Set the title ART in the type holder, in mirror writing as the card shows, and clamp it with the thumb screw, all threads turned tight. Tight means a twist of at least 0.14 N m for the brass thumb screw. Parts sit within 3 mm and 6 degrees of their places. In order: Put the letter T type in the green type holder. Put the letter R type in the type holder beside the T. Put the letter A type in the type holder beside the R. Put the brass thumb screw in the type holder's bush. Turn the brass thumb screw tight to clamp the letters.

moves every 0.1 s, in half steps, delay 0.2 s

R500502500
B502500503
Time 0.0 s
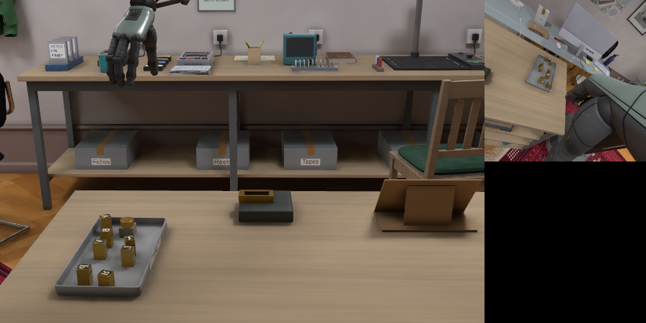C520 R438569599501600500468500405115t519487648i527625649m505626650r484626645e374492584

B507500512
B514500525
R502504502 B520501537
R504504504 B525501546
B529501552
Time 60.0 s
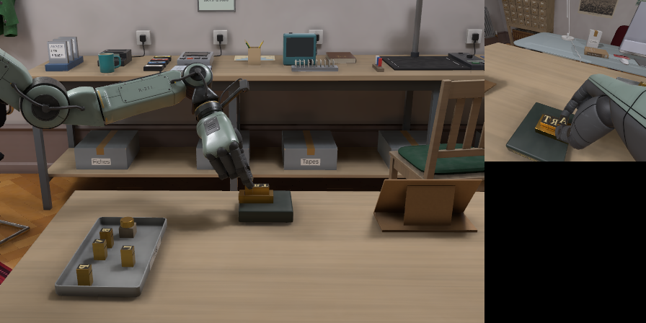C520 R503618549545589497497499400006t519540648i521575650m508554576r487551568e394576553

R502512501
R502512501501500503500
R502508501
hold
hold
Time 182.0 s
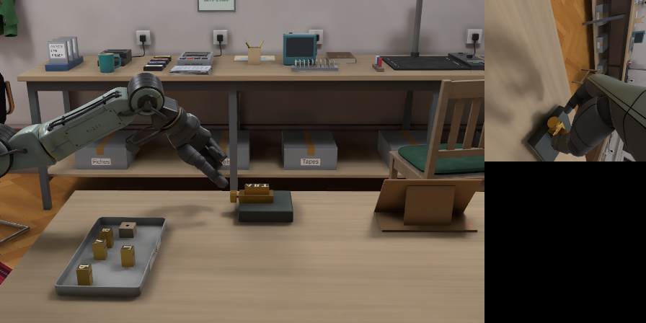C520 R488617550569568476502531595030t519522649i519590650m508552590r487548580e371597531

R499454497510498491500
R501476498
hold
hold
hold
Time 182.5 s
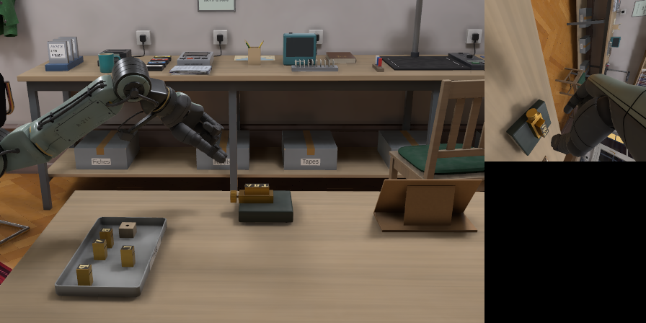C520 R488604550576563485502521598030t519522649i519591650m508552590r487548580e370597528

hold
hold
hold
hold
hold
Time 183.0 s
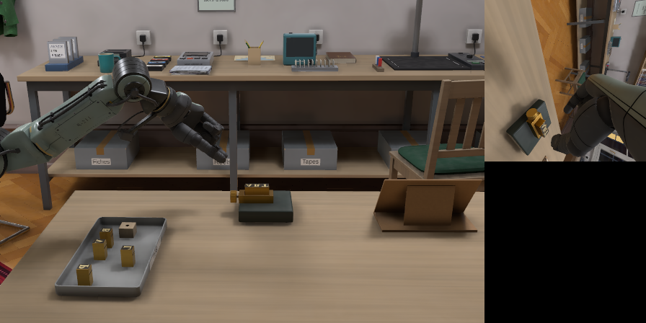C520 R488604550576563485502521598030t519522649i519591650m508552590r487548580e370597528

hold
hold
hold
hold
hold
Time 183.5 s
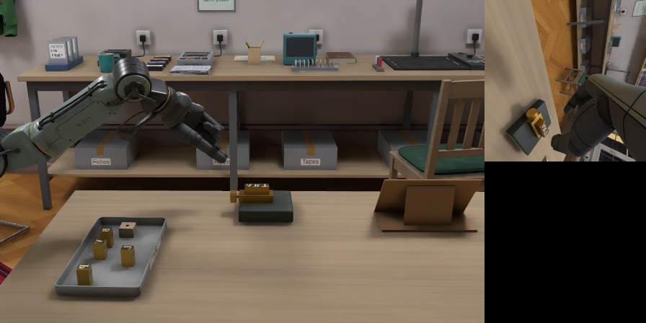C520 R488604550576563485502521598030t519522649i519591650m508552590r487548580e370597528

done
